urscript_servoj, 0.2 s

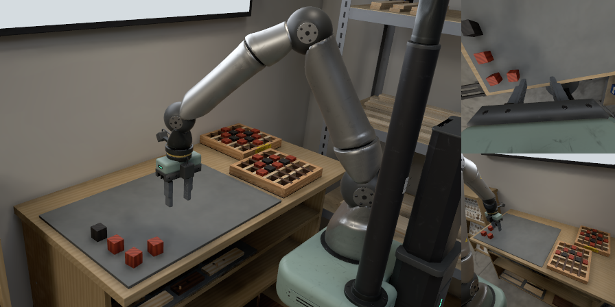R joints -23 22 7 113 -4 44 39, 439 223 932, 0 0 -100, -10 -100 0, 48. Torso joints 499. Camera -338 930 1530, 60 -69 -40, -74 -67 6
servoj([-0.4076, 0.3907, 0.1253, 1.9797, -0.0749, 0.7754, 0.6725])
rq_move(144)
set_torso([0.499])

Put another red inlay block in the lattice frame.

servoj([-0.4976, 0.4454, 0.1309, 1.9208, -0.0867, 0.7809, 0.7816])
